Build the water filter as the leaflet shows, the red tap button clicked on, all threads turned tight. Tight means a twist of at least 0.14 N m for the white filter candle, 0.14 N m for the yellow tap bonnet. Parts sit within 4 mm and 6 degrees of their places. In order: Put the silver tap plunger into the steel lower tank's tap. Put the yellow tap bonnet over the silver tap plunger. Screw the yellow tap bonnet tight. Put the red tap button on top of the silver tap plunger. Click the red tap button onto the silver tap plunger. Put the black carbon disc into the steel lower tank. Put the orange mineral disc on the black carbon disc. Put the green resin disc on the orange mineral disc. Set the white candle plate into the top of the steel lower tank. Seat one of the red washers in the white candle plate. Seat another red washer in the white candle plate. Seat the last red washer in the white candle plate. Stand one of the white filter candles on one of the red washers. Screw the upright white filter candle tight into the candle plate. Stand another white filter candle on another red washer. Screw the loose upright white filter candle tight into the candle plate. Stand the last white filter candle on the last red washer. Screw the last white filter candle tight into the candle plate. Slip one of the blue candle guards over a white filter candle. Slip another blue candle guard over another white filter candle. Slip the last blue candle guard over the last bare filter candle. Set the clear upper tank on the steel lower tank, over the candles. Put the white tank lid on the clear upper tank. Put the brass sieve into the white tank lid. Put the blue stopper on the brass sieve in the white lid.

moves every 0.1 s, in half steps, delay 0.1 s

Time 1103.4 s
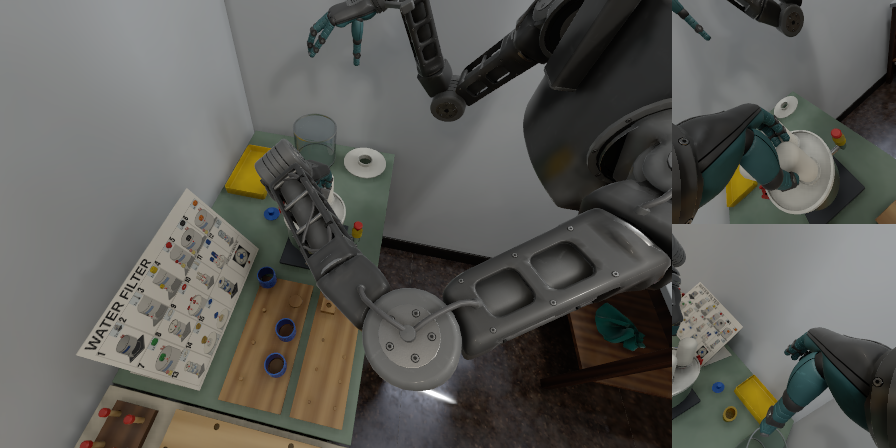C556 R502597442476597496404475484096t515488623i521606624m504606625r487607622e589629451 L494646367501600499476499403051t515487624i524421625m506420626r490459560e526587264

L502500501502410501500r500501504e532524463
L502500501500410500500r500500503e542564480
L502502501500404500500t500499500r500500502e554598504
L500502500500396500500e554604526
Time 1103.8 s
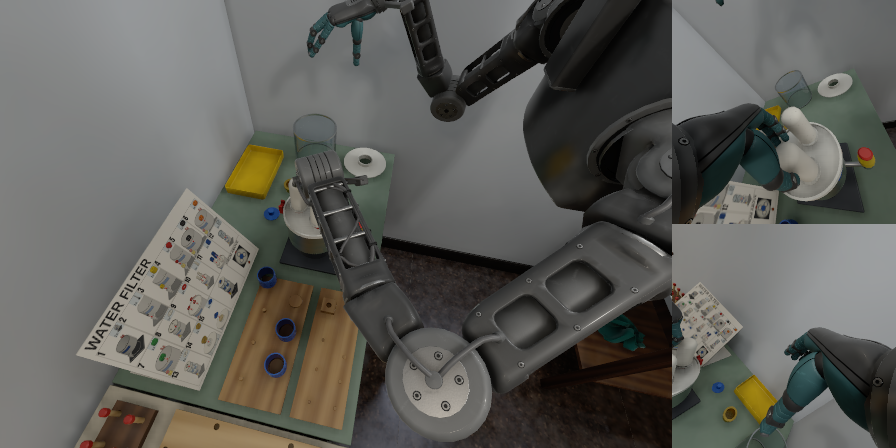C556 R502597442476597496404475484096t515488623i521606624m504606625r487607622e589629451 L494646367501600500538499408052t515487624i524420625m506420626r490460565e534598260

L499500497500390500500
L498500499498388499500t500495500i500505500m500505500
L497498501497388501500
L501500503497394501500t500495500i500505500m500505500
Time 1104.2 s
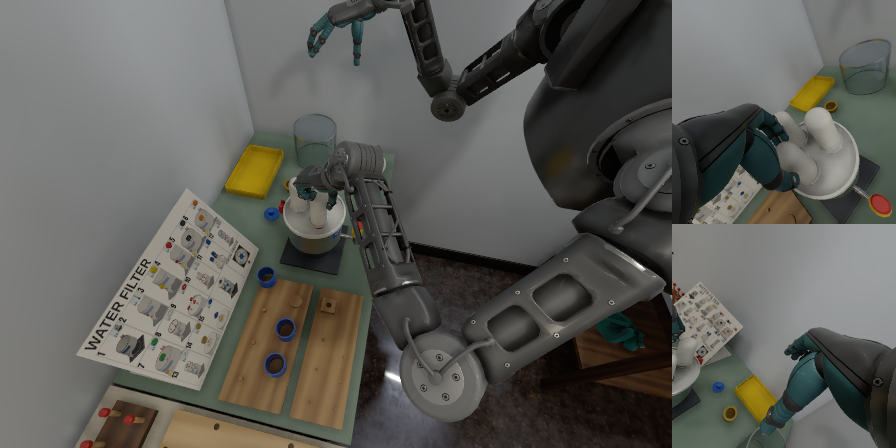C556 R502597442476597496404475484096t515488623i521606624m504606625r487607622e589629451 L494646367502600501592499460046t515484624i524423626m506423626r490460566e539612271

L502502501497416501500t500501500i500505500m500505500
L503502499497446501500t500497500i500501500m500501500
Lt501493499i500502499m500502499r500500498
L501502498498508499500t501489498i500504499m500504498r500500497
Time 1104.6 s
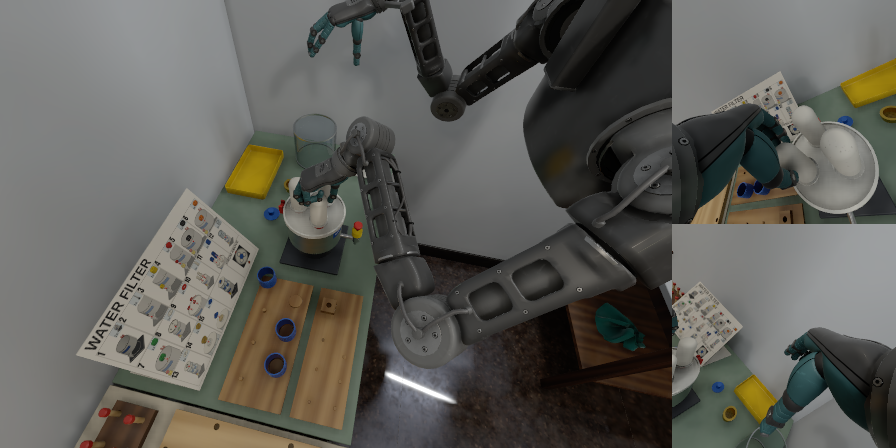C556 R502597442476597496404475484096t515488623i521606624m504606625r487607622e589629451 L494646367500600501599500511041t515482624i524426626m506426626r490460566e540618283

L498500499498554499500r500500497
L498500499498592499500t500490498i499507499m500506498r500500497e492460417
L498500499500612500500t500490499i499506499m500506499r500500497
L498500499501616498500r500500497
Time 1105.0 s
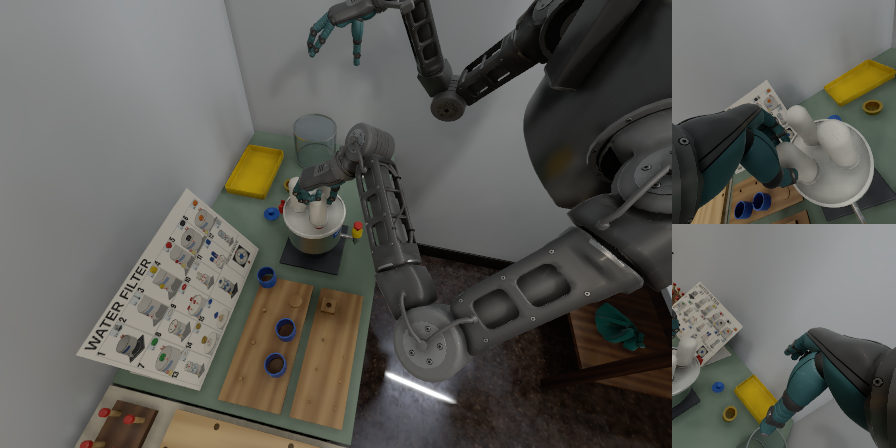C556 R503597442476597496404475484096t515488623i521606624m504606625r487607622e589629451 L494646367501600499595499468038t516480624i524427625m506427625r490460562e539611270

L498498499503610499500m500505499r500500497
L498498499503602499500e477440459
L498500499503598499500t499489498r500499497
L498500499503596499500e462440498
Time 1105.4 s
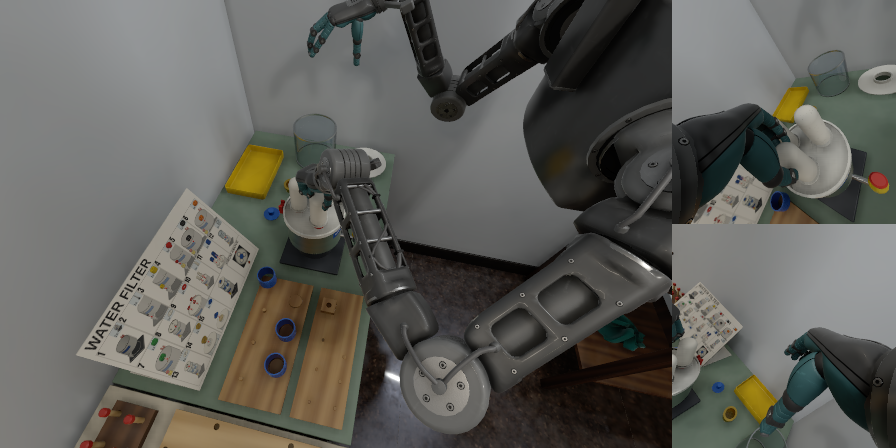C556 R503597442476597496404475484096t515488623i521606624m504606625r487607622e589629451 L494646367501600499547499412038t516480624i524428625m506428625r490460559e535600261

L500498500503596499500e457448516
L498498499503596499500r500499499
L499498502501596498500
L499498502501602498500
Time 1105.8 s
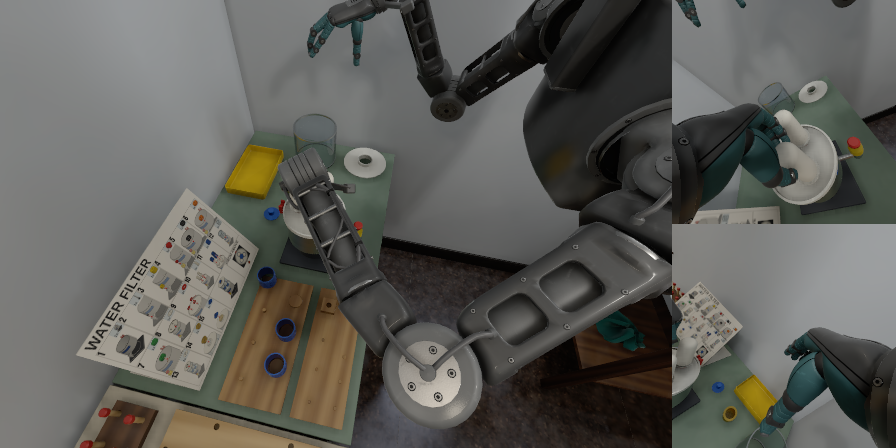C556 R503597442476597496404475484096t515488623i521606624m504606625r487607622e589629451 L494646367501600500482500402038t515480624i524427625m506427625r490458556e528594267

L499498502503612499500r500499499
L501498503503616499500
L500498504500616500500e464474608
L500496504500584500500
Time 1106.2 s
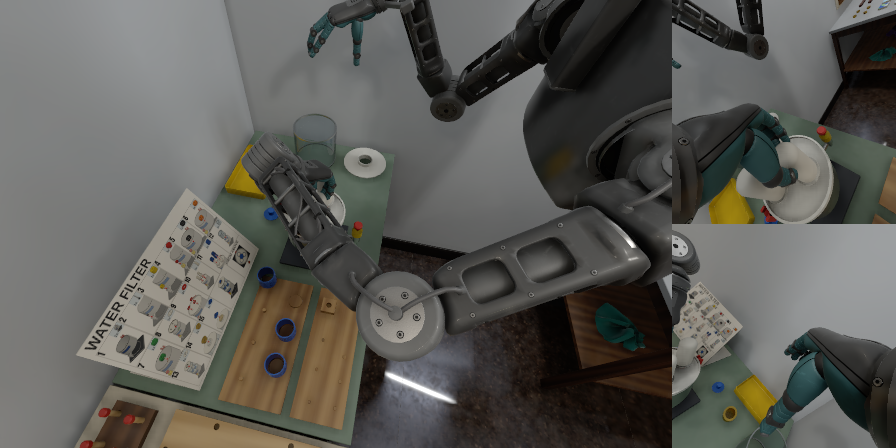C556 R502597442476597496404475484096t515488623i521606624m504606625r487607622e589629451 L494646367501600500424501435038t515480624i524427625m506427625r490457555e522593281

L501496503501540498500t500491498i500505499m500505499
L501500498499506497500t500496500i500502500m500502500
L500500500498492499500t500501500i500499500m500499500
L499500502499460502500t500503500i500497500m500498500
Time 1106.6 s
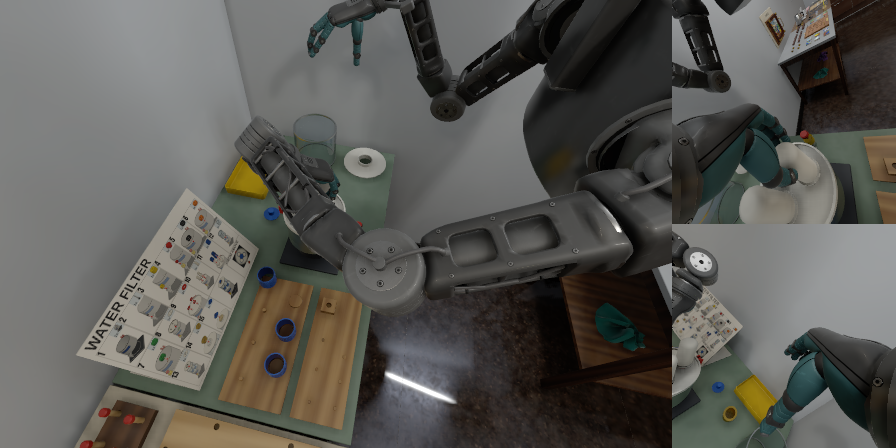C556 R503597442476597496404475484096t515488623i521606624m504606625r487607622e589629451 L494646367501600500406501466038t515480624i524427625m506427625r490457555e519590291

L500500500499422502500t500504500i500496500m500496500
L500500496498396499500t500505500i500494500m500494500r500501503e529516404
L499500497500390500500t500503500i500496500r500503506
L500500500500394500500r500503507
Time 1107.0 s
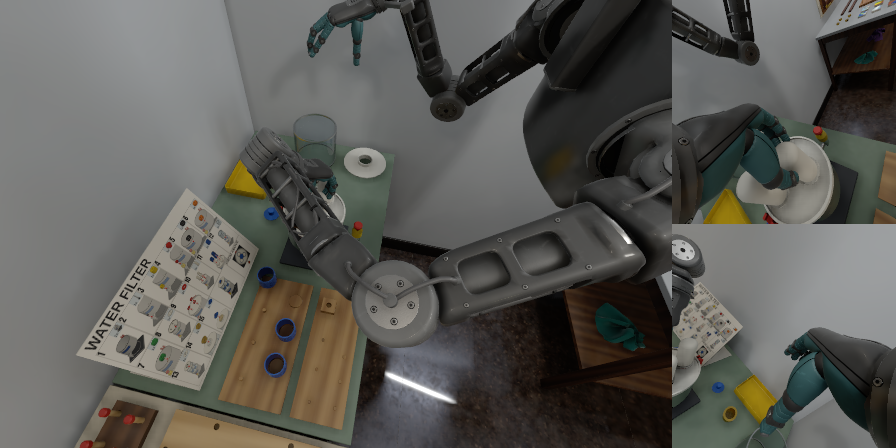C556 R503597442476597496404475484096t515488623i521606624m504606625r487607622e589629451 L494646367501600499439500421049t515486624i524421625m506422626r490458557e525593274

L502500501500398500500r500501506
L502500501502402501500r500500505e534508440
L502502501502402501500e545540462
L502502501500400500500e558578488
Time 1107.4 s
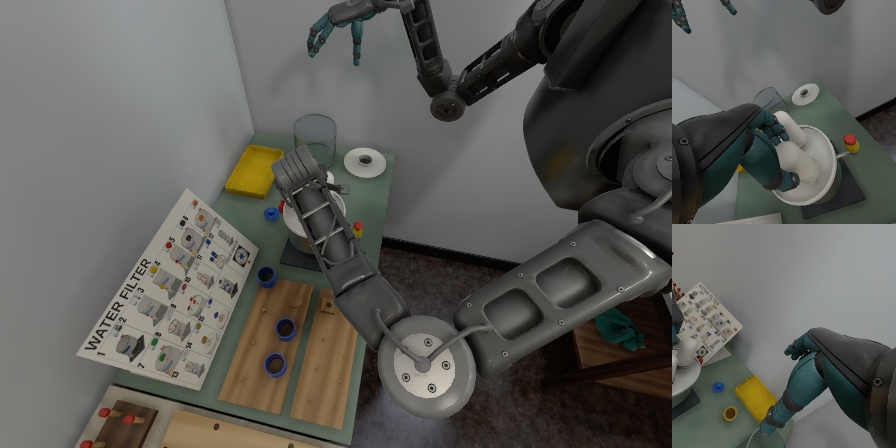C556 R502597442476597496404475484096t515488623i521606624m504606625r487607622e589629451 L494646367500600500506500400051t515486624i524420625m506420625r490460565e532597262

L502502501500396500500e560588511
L501500498500394500500
L499500497500392500500
L498500499497390501500t500495500i500505500m500505500
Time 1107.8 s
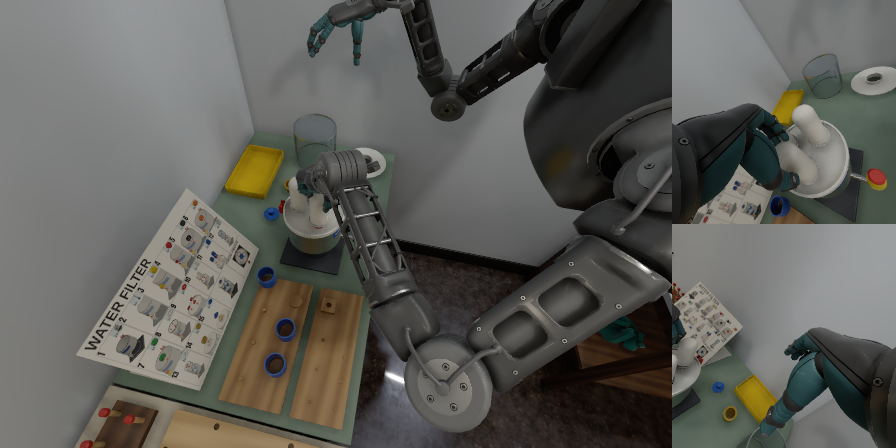C556 R503597442476597496404475484096t515488623i521606624m504606625r487607622e589629451 L494646367501600500571499429051t515486624i524420625m506420625r490460566e542611266

L499502502497388501500
L501500503498394499500t500495500i500505500m500505500
L502502501498418499500t500496500i500505500m500505500
L502500501496448500500t501500500
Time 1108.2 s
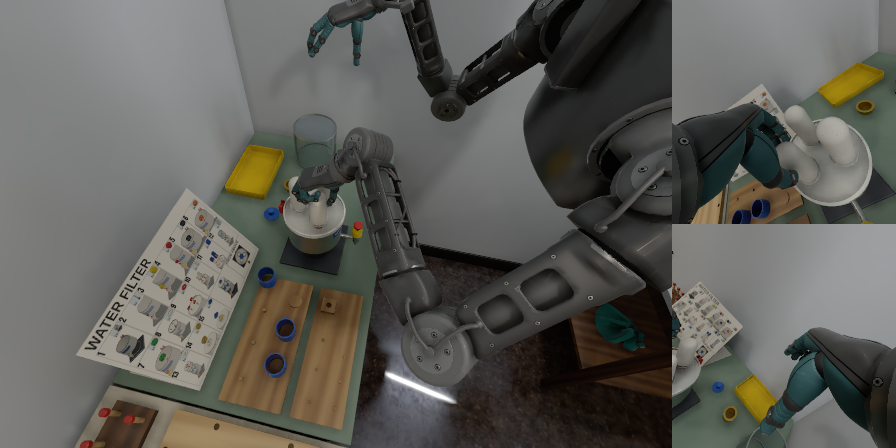C556 R503597442476597496404475484096t515488623i521606624m504606625r487607622e589629451 L494646367501600502600499496041t515482624i524426625m506426625r490460566e544620282

L503502499496482500500t501497500i499501500m500501500
L501502498498512499500t501492499i499502500m500503499r500499498
L501502498501558498500t501488498i499504499m500504498r500500497
L498502499501594498500t500490498r500500497e489464412
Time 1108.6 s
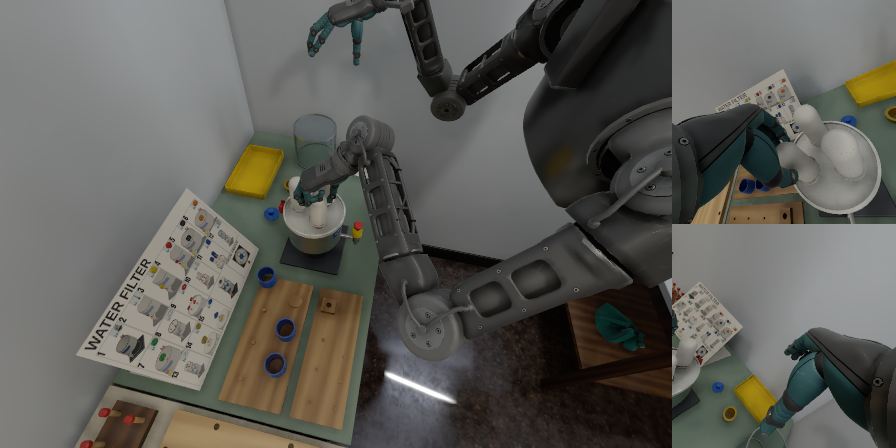C556 R502597442476597496404475484096t515488623i521606624m504606625r487607622e589629451 L494646367501600500600499503039t516480624i524426626m506427625r490459565e544620280

L499500497500614500500t500489498i500507499m500506498r500500497
L498500499500616500500t499489498r500500497
L500500500503612499500m500506499r500500497
L500500500503608499500r500499497e469436460
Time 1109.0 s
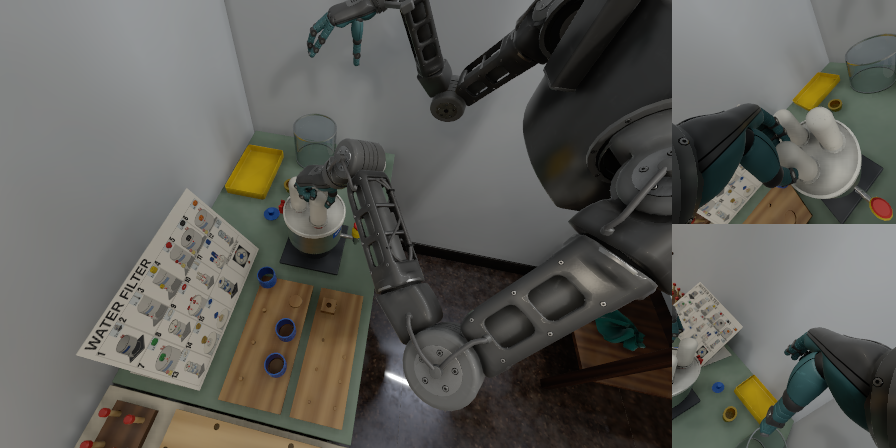C556 R502597442476597496404475484096t515488623i521606624m504606625r487607622e589629451 L494646367501600499573499431038t515480624i524427625m506427625r490460561e541610265

L500498500503606499500e452418475
L500498500503602499500r500499497e443412493
L498498499503598499500
L498498499501596498500
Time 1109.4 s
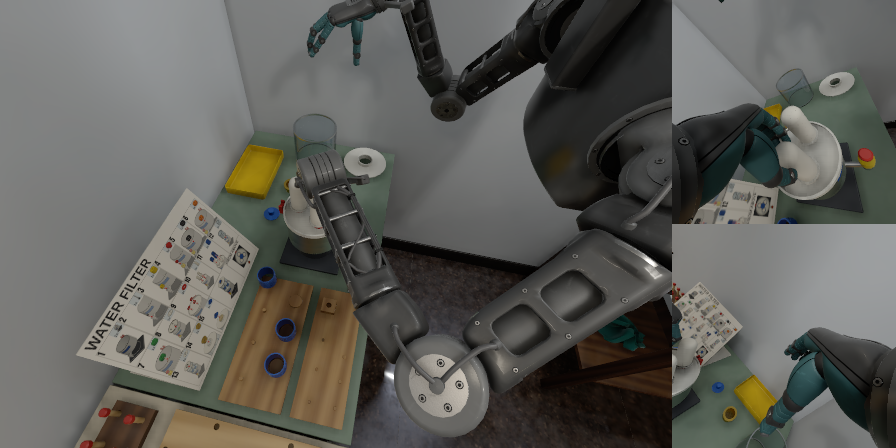C556 R502597442476597496404475484096t515488623i521606624m504606625r487607622e589629451 L494646367500600500509500400038t515480624i524427626m506427625r490458557e531595263

L501498503501598498500r500499499
L501498503501606498500
L501498503503614499500e459484594
L501498503502616501500
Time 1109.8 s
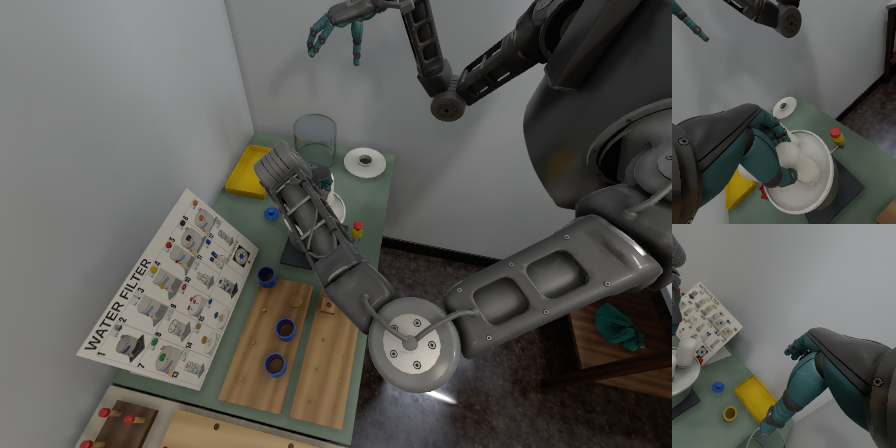C556 R502597442476597496404475484096t515488623i521606624m504606625r487607622e589629451 L494646367501600500441500420038t514480624i524427626m506428625r490457556e524594278

L501498503502606501500
L499498502500566500500
L499498502498526499500
hold
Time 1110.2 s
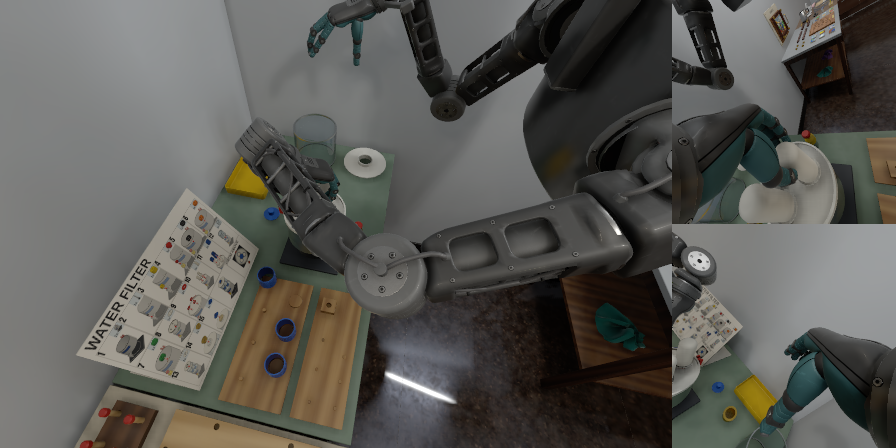C556 R503597442476597496404475484096t515488623i521606624m504606625r487607622e589629451 L494646368501600501406502467038t515480624i524427626m506428625r490457556e520591291

L498498499
L498498499499498502500t501492499i499504499m500504499
L498498499499494502500t500498500i500501500m500501500
L498500499500480500500t500501500i500499500m500499500
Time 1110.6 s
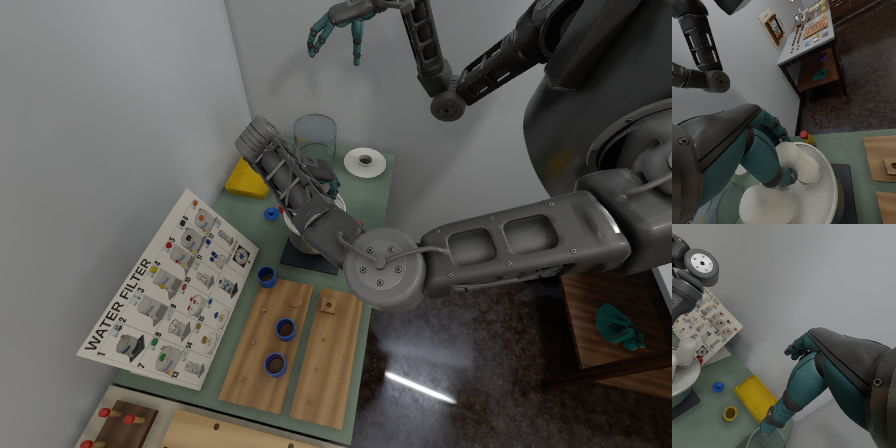C556 R503597442476597496404475484096t515488623i521606624m504606625r487607622e589629451 L494646367501600500406501467038t514480624i524427626m506427626r490457556e520591291

L498500499500444500500t500503500i500497500m500497500e512508447
L499500497500410500500t500505500i500494500m500494500
L500500496500392500500t501506500i499493500m500494500r500502505
L501502498500390500500t501503500i499496500r500503506
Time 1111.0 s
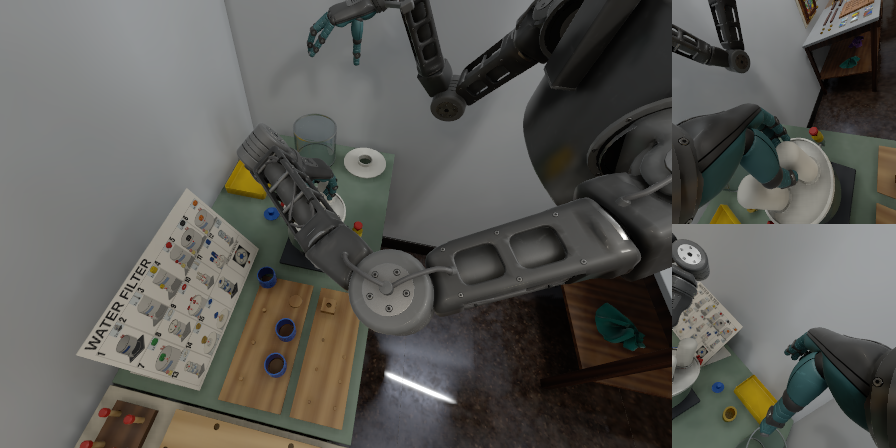C556 R502597442476597496404475484096t515488623i521606624m504606625r487607622e589629451 L494646367501600500423500437045t514483624i524423626m506424626r490457556e522593282

L502502501500392500500r500502507e534502414
L500500500500396500500i500501500r500500505
L502500501500400500500r500500504e541526450
L504500501502400501500e556568477
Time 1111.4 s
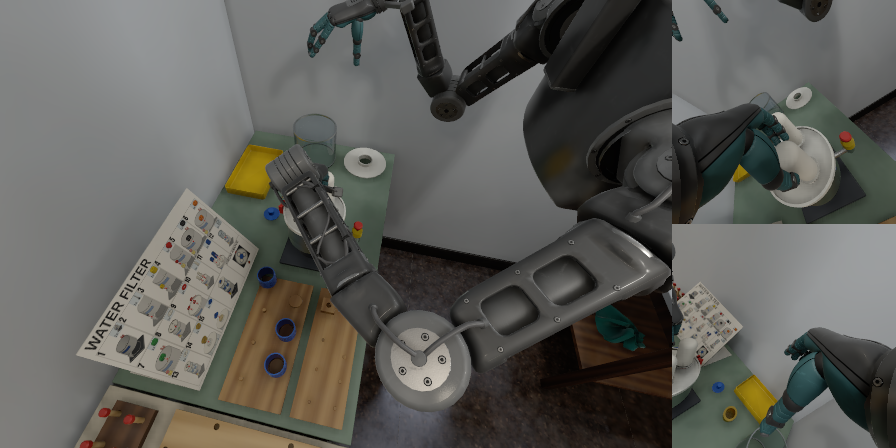C556 R502597442476597496404475484096t515488623i521606624m504606625r487607622e589629451 L494646367501600499497499400052t515486624i524420626m506420626r490460564e531596263

L504502501500398500500r500500501e566594502
L501502498500394500500e557582520
L498502499500392500500
L498502499497390501500t500499500i500502499m500502499
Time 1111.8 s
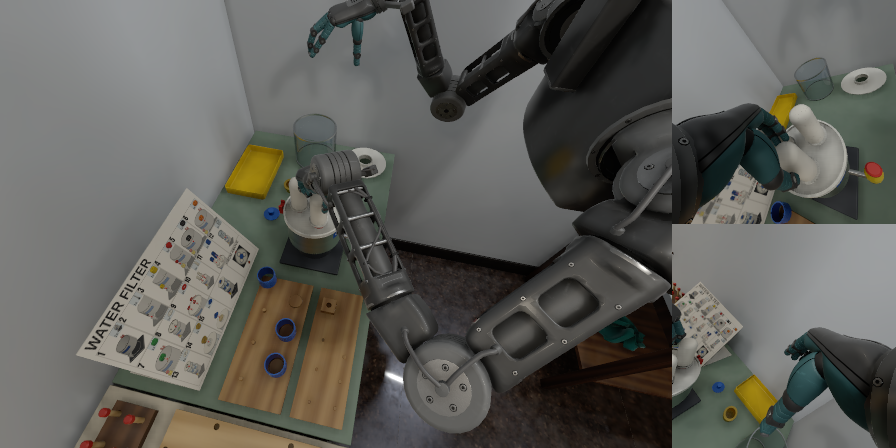C556 R503597442476597496404475484096t515488623i521606624m504606625r487607622e589629451 L494646367501600500564499423051t515486624i524420626m506420626r490460566e542611265

L500502500497388501500t500495500i500505499m500506499
L502500501497388501500i500505500
L502500501498406499500t500495500i500504500m500505500
L502502501498434499500t500496500i500504500m500504500
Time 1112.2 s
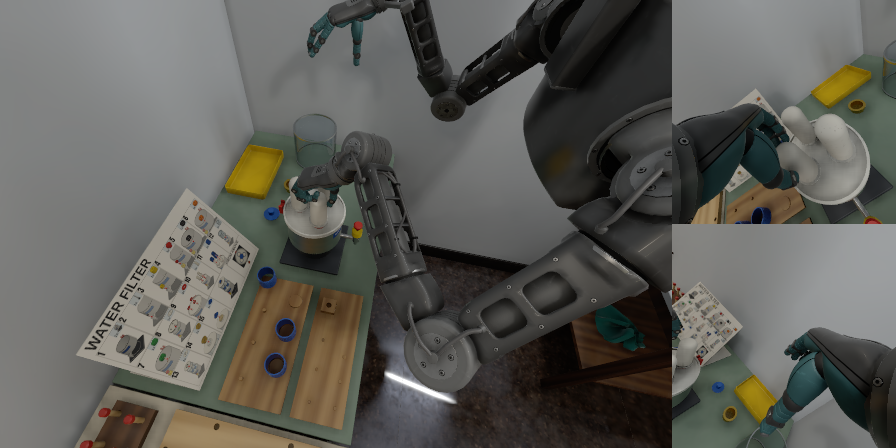C556 R503597442476597496404475484096t515488623i521606624m504606625r487607622e589629451 L494646367501600501598500481044t515483624i524424625m506424625r490460566e545619277

L501502498498466499500t500498500i499500500m501500500
L501502498498494499500t501494499i500501500m500501500r500500499
L500502500498534499500t501490498i500503499m500503499r500500497
L500502500498578499500t501490498i500505499e488470427
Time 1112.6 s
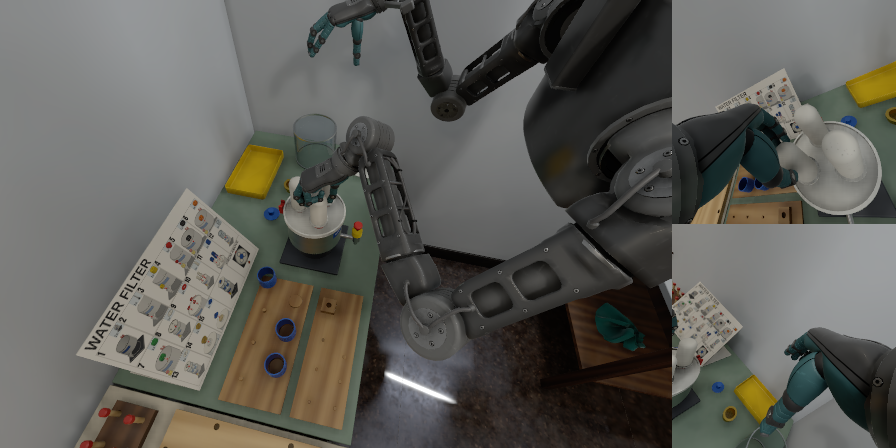C556 R502597442476597496404475484096t515488623i521606624m504606625r487607622e589629451 L494646367501600501600499510040t515481624i523426625m507426625r490460566e546623285

L498500499500606500500t501489498i499507499m500506498r500500497
L498500499500616500500m500506499r500500497
L498500499503616499500t499489498m500505499
L498500499503612499500r500500497
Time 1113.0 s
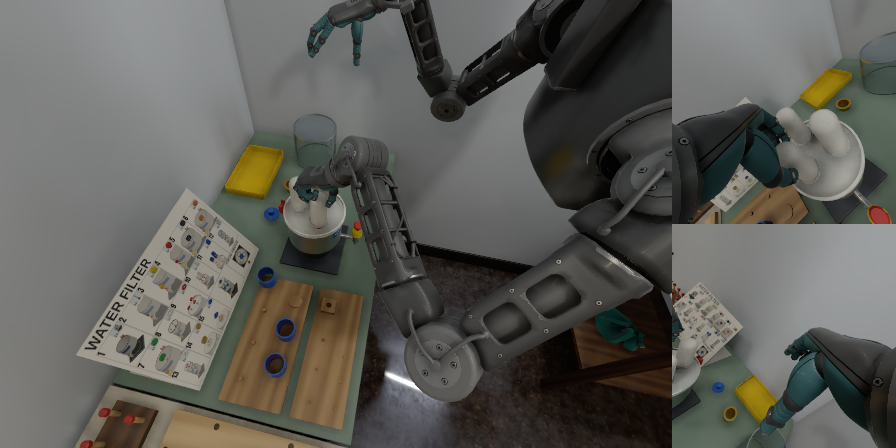C556 R503597442476597496404475484096t515488623i521606624m504606625r487607622e589629451 L494646367501600499579499439038t516480624i523427625m506428625r490460561e542612266

L500498500503608499500e463438468
L499498502503604499500r500499497e444420484
L498498499503602499500e438418504
L498498499503602499500
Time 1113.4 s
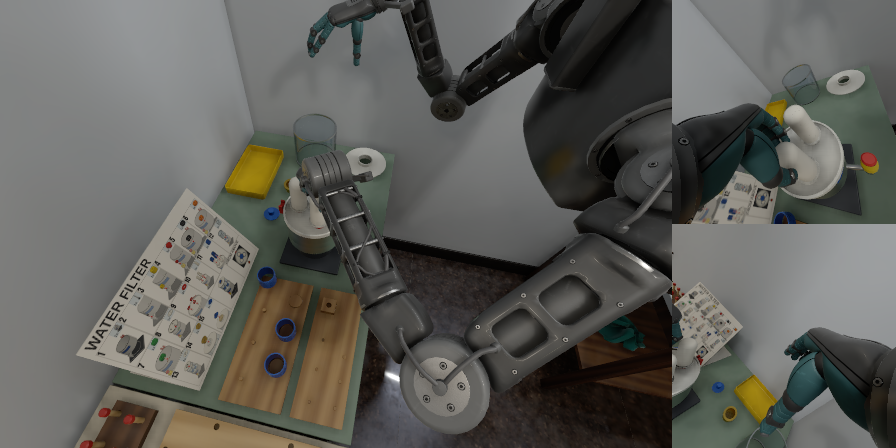C556 R502597442476597496404475484096t515488623i521606624m504606625r487607622e589629451 L494646367501600499517499401038t515480624i523427625m506427625r490459558e532598263

L499498502501602498500r500499499
L501498503501608498500
L501498503503612499500
L501498503503616499500r500499499e460480602
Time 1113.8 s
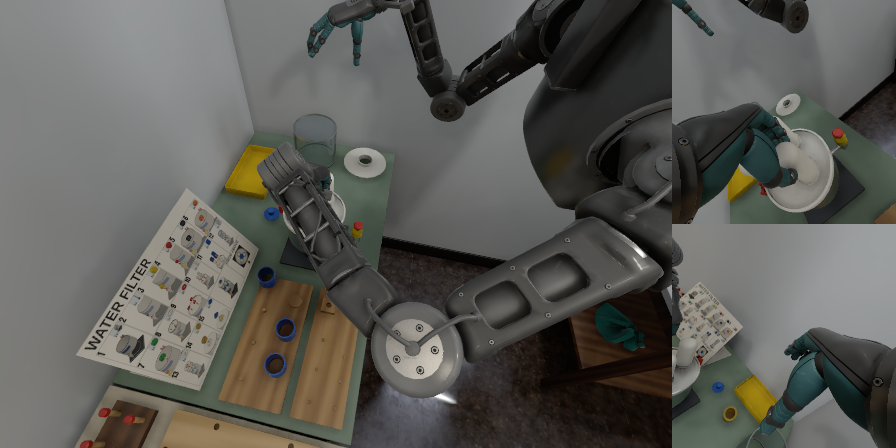C556 R502597442476597496404475484096t515488623i521606624m504606625r487607622e589629451 L494646367501600500446500416038t515480624i523427625m506427625r490458557e525595277

L501498503500614500500
L501496503500580500500
L501496503500536500500t500491499i500505499m500504499
L500498500498504499500t500496500i500502500m500502500
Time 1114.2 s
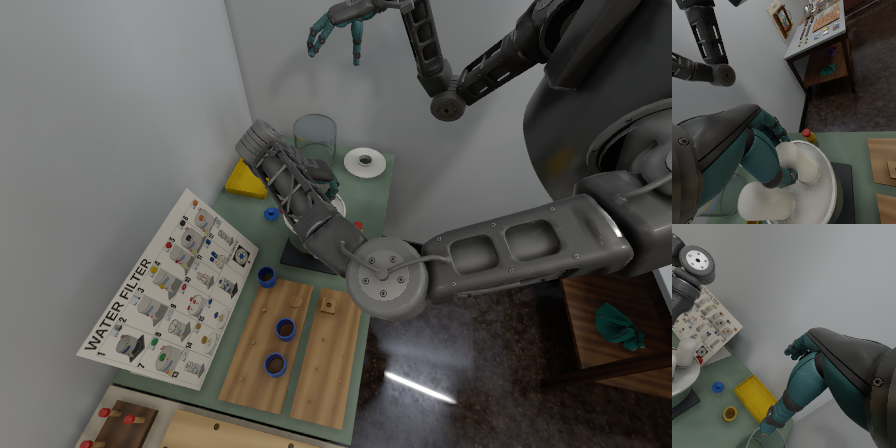C556 R502597442476597496404475484096t515488623i521606624m504606625r487607622e589629451 L494646367501600501406501466038t515480624i523427625m506427625r490457556e520592291

L498500499498488499500t500501500i500499500m500499500
L500500500498456499500t500503500i500497500m500497500
L501500498499418502500t500504500i500495500m500495500e517512423
L499500497499394502500t500505500i500495500m500495500r500501504
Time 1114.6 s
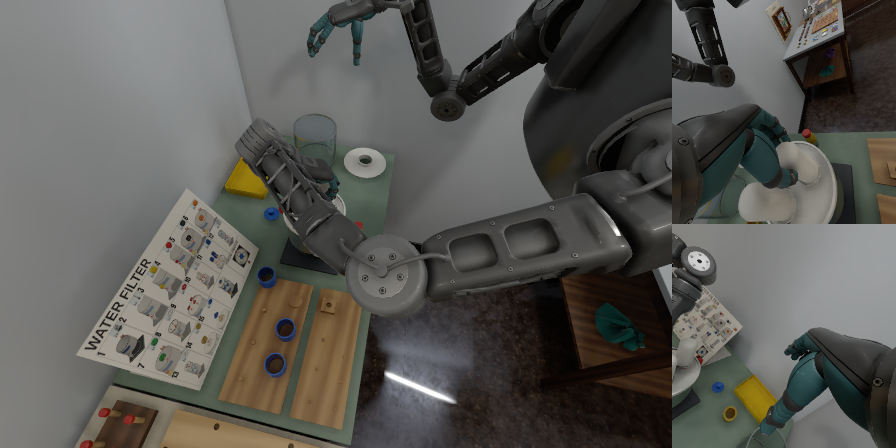C556 R502597442476597496404475484096t515488623i521606624m504606625r487607622e589629451 L494646368501600500414501449043t514483624i524425625m506425625r490457556e522594284

L499502497500390500500t500503500m500496500r500502506
L500502500501392498500r500502508
L500500500500396500500
L501500498500398500500r500500504e538516442
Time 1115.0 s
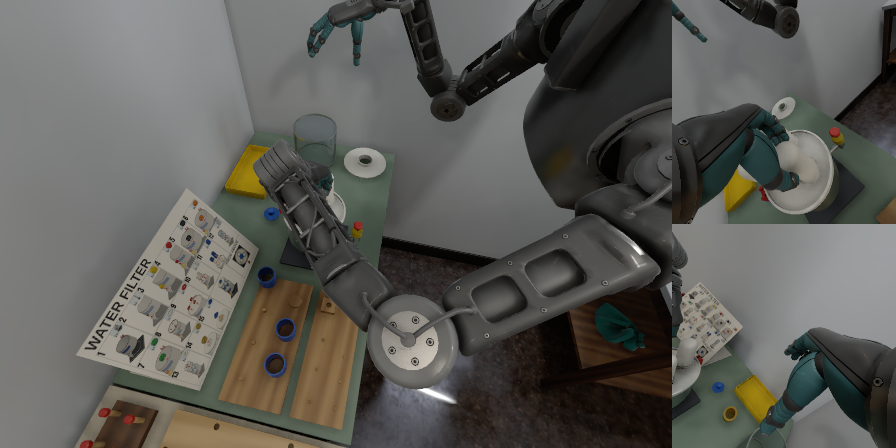C556 R503597442476597496404475484096t515488623i521606624m504606625r487607622e589629451 L494646367501600499474500403051t514486624i524421625m506420625r490460563e529596266

L502500501502400501500r500500502e552550467
L504502501502398501500e566586496
L502502501500394500500e562588518
L501502498498390499500
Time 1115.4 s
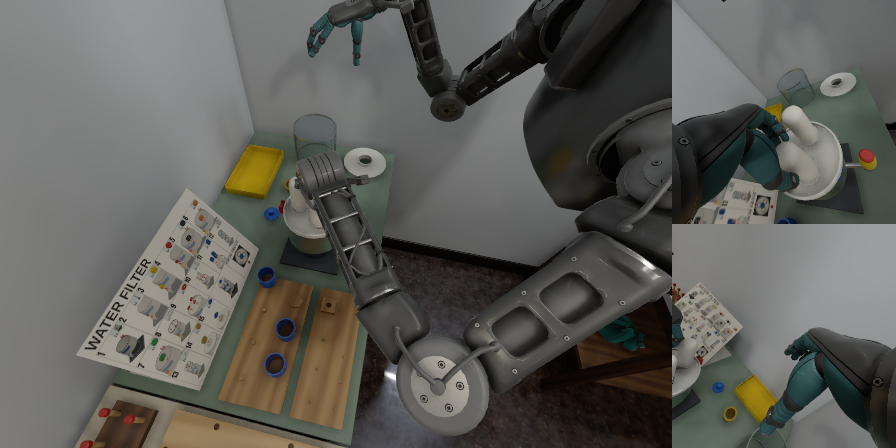C556 R503597442476597496404475484096t515488623i521606624m504606625r487607622e589629451 L494646367501600500544500410051t514486624i524421625m506420625r490460566e541609264

L498500499497388501500
L498500499497388501500t501495500i500505500m500505500
L501500503497388501500
L502500501497400501500t500495500i500505500m500505500
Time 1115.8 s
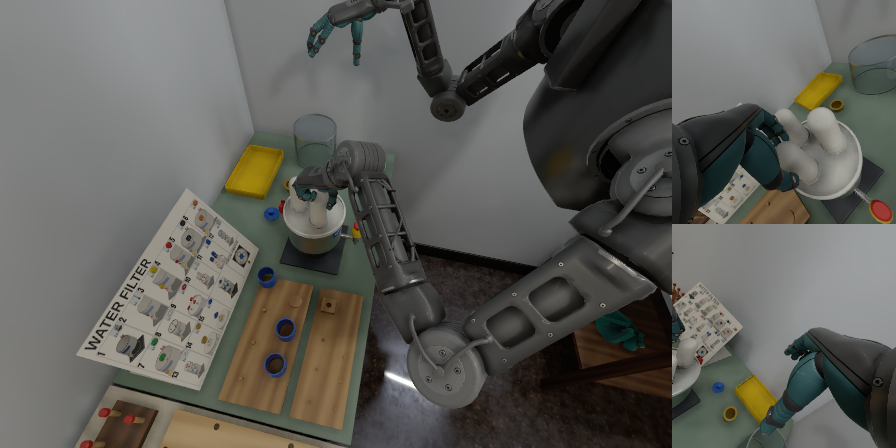C556 R503597442476597496404475484096t515488623i521606624m504606625r487607622e589629451 L494646367501600501594499467046t515484624i524423625m506423625r490460566e545620276

L502502501498426499500t500496500i500505500m500505500
L501502498498460499500t500499500i500501500m500501500
L500502500498490499500t501496499i499502499m500501499
L502502501498526499500t501491498i499503499m500503498r500500497
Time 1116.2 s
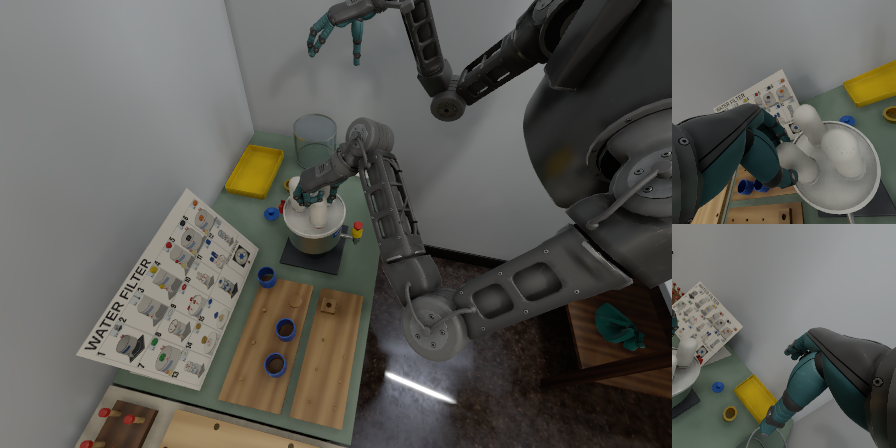C556 R502597442476597496404475484096t515488623i521606624m504606625r487607622e589629451 L494646367501600501599499511040t514482624i524427625m506427625r490460566e546623286

L500502500498570499500t502489498i499504499m500504498
L499500497500602500500i500505500r500500497e487460407
L498500499500614500500t501490499i500506500m500505500r500500497
L500500500503614499500t499490499
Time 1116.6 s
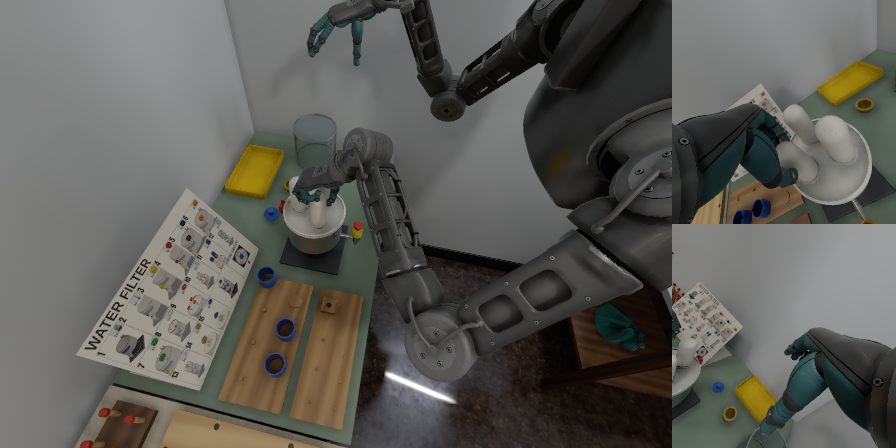C556 R503597442476597496404475484096t515488623i521606624m504606625r487607622e589629451 L494646367501600500592499460038t516480624i524426625m506427624r490460562e544617271

L500500500503612499500r500500497
L500500500503608499500
L499500502503606499500m500505498r500499497e452434485
L500500500501602498500e444428502
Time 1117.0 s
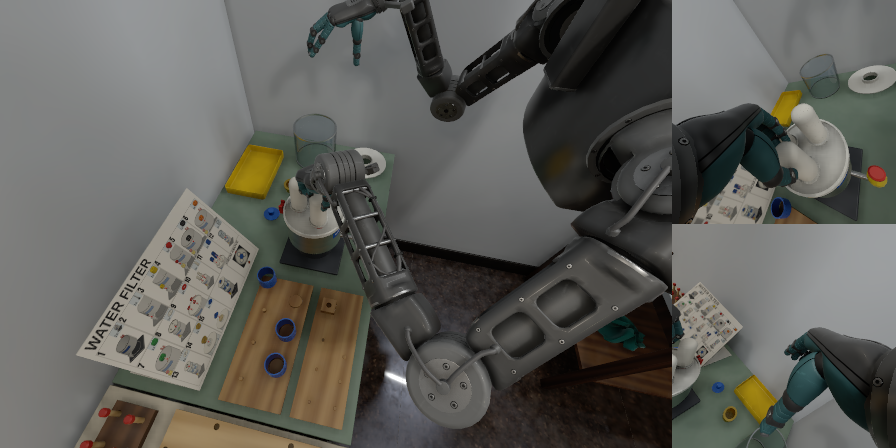C556 R502597442476597496404475484096t515488623i521606624m504606625r487607622e589629451 L494646367500600499546499411038t515480624i524427626m506427625r490460559e540609264

L498500499501602498500
L500500500501604498500m500505499r500499499
L501500503503610499500
L501498503503614499500
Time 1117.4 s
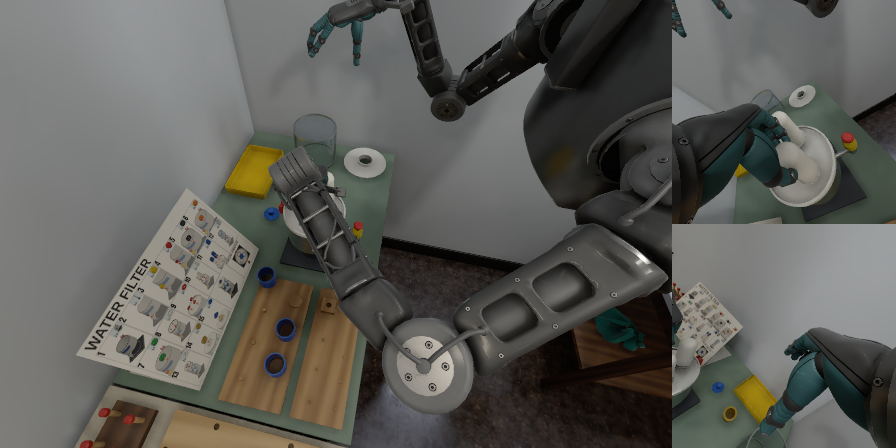C556 R502597442476597496404475484096t515488623i521606624m504606625r487607622e589629451 L494646367501600500466500406038t515480624i524427626m506427625r490458557e528599272

L501498503501616498500r500499499
L501500503500616500500
L501498503500584500500
L501498503500540500500
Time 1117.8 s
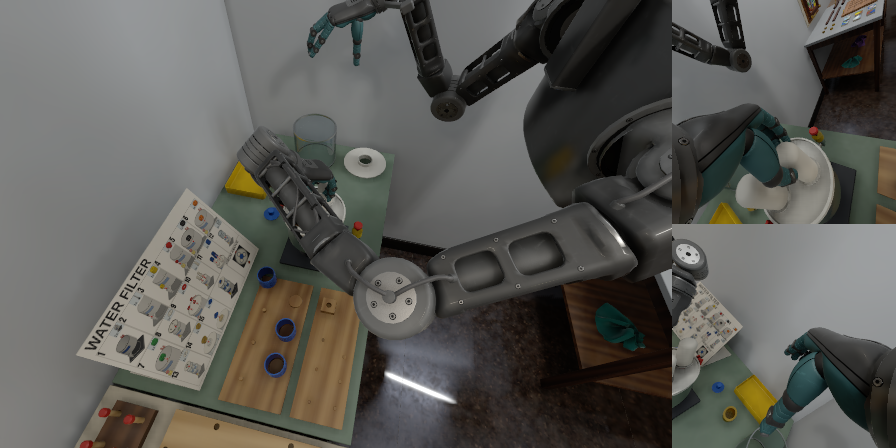C556 R502597442476597496404475484096t515488623i521606624m504606625r487607622e589629451 L494646367501600500413501451038t515480624i524427626m506427625r490457556e522596288

hold
hold
hold
hold
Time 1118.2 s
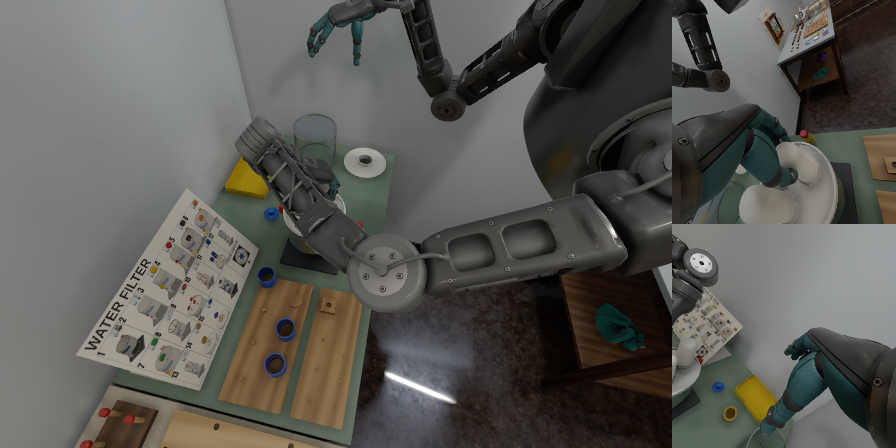C556 R503597442476597496404475484096t515488623i521606624m504606625r487607622e589629451 L494646367501600500405501467038t515480624i524427626m506427625r490457556e521594292

L500498500
Le496492499
hold
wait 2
L500502500500494500500t500493499i499504499m500503499
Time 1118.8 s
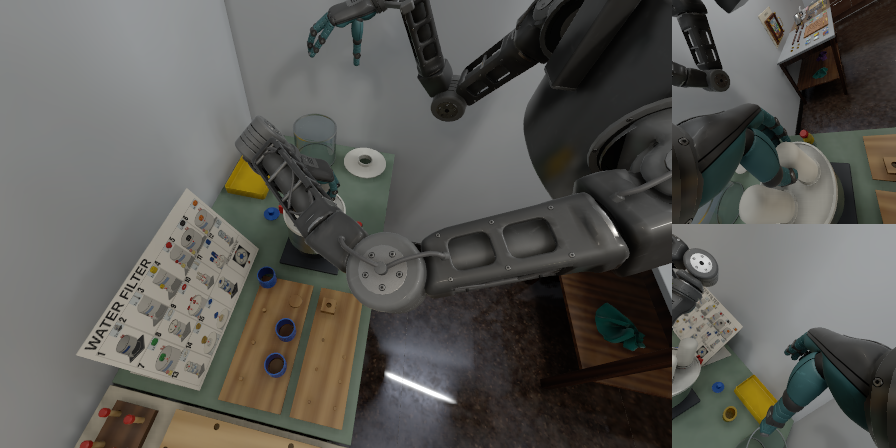C556 R503597442476597496404475484096t515488623i521606624m504606625r487607622e589629451 L494646367501600500405501467038t515480624i524427626m506427625r490457556e521593292

L500506500500482500500t500498500i500501500m500501500
L500506500500448500500t500502500i500498500m500498500
L501506498498414499500t500504500i500496500m500496500
L501504496498394499500t501506500i500492500m500493500r500500501
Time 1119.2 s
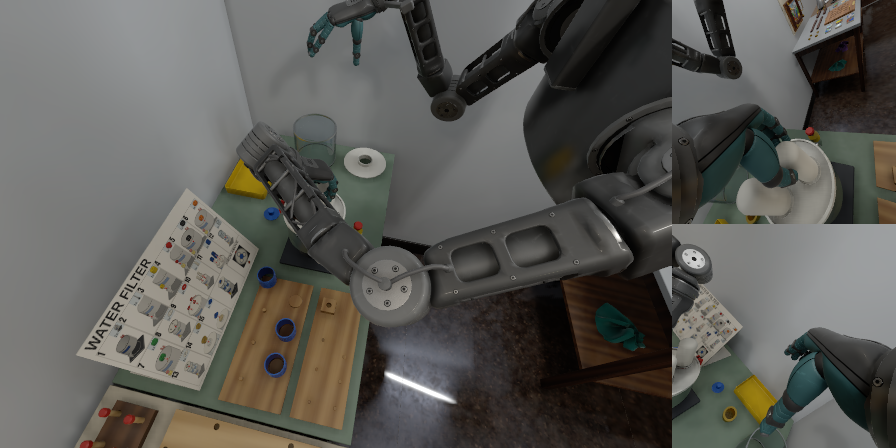C556 R502597442476597496404475484096t515488623i521606624m504606625r487607622e589629451 L494647368500600500416500445041t514482625i524425626m506426625r490457556e522595288

L501502498500390500500i500494500r500502505e538516403
L498500499500390500500t500502500i500497500m500497500r500501505
L500500500500392500500r500501505e541516428
L502500501502394501500i500501500r500501505e558550456
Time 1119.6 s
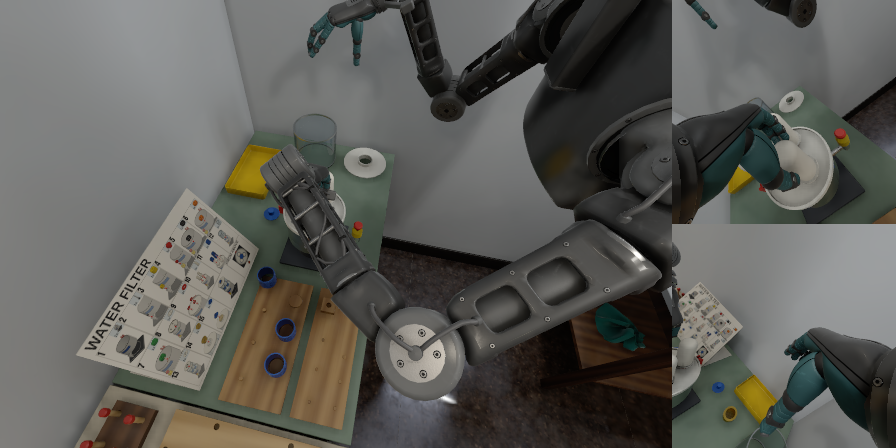C556 R502597442476597496404475484096t515488623i521606624m504606625r487607622e589629451 L494647367501600499488499401052t515486624i524419626m506420626r490458561e532600267

L504502501502392501500r500501505e577586489
L503502499500388500500r500501503e577592513
L501502498498388499500
L498500499497388501500
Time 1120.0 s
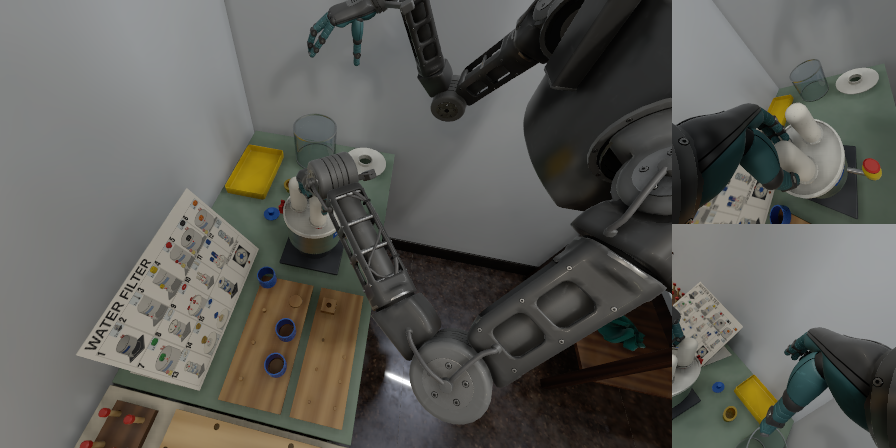C556 R503597442476597496404475484096t515488623i521606624m504606625r487607622e589629451 L495648367502600500560499420051t515486624i524420626m506420626r490460566e545616267

L497500501497388501500t500495500i500505500m500505500
L501500503499388502500i500506500
L502502501497392501500t500495500i500506500m500505500
L502500501497414501500t500496500i500505500m500505500
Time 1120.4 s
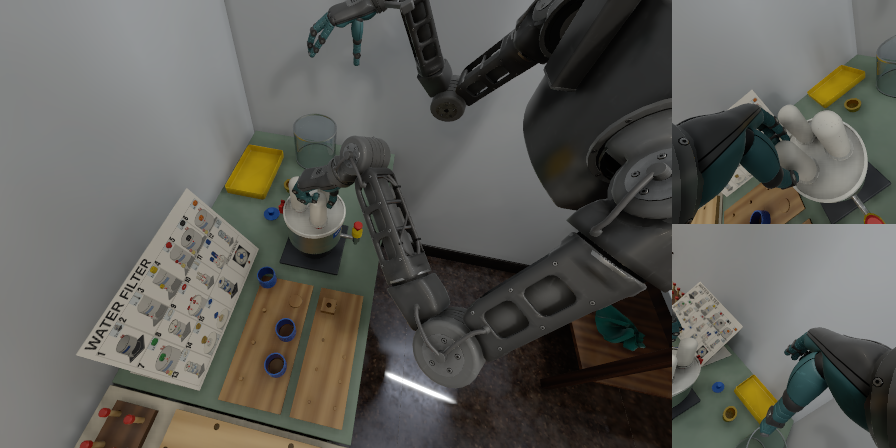C556 R503597442476597496404475484096t515488623i521606624m504606625r487607622e589629451 L494647367501600501599500486042t515482625i524426626m506425626r490460566e550625281

L502502501498442499500t500496500
Lt501495499i499504499m500502499
L503502499496504499500t502489498i499506498m500504498r500500497
L500502500498550499500t502484497i499509498m500507498
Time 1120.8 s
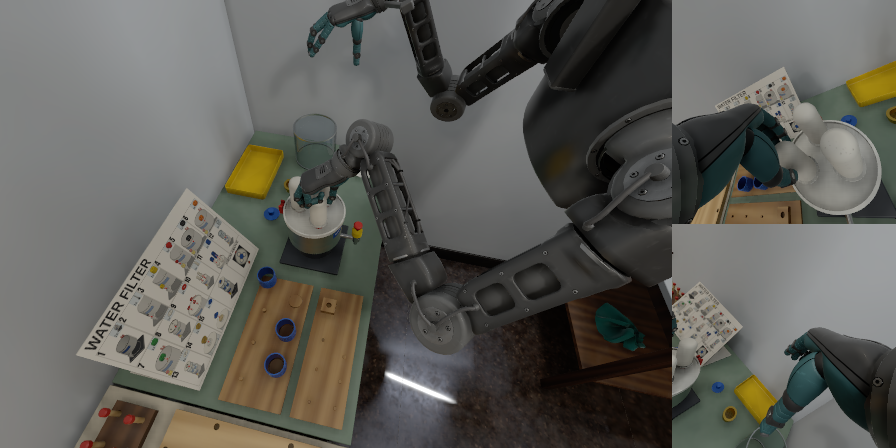C556 R502597442476597496404475484096t515488623i521606624m504606625r487607622e589629451 L494647368501600501599499511039t515481624i524427626m506427625r490460566e551627289

L500502500500590500500t501485497r500500497
L499500497500612500500t501484497i499510498m500508498r500500497
L500500500501616498500
L500500500503614499500r500500497
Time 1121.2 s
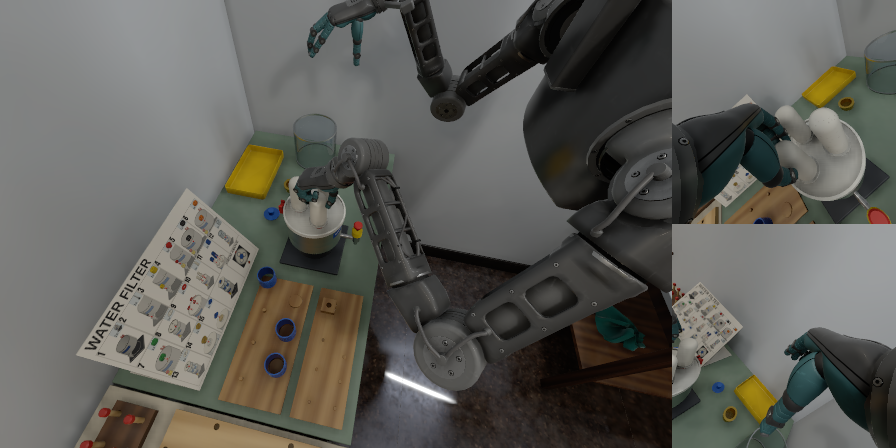C556 R502597442476597496404475484096t515488623i521606624m504606625r487607622e589629451 L494647368501600499582499442037t515480624i524428625m507428625r490460561e548620272

L501500498503612499500
L501500498503610499500r500499497
L499498502503610499500e443436493
L499498502503610499500e431428512
